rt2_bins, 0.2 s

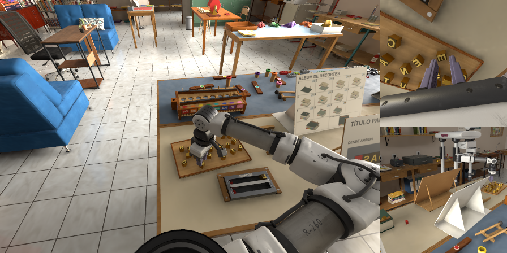R 621 -111 57, 1 0 -100, -73 69 0, 24. Base. Head -8 43. Camera 252 -12 601, 72 -10 -69, -14 -99 0

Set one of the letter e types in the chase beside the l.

0 130 127 119 126 128 131 199 128 128 128 128 128
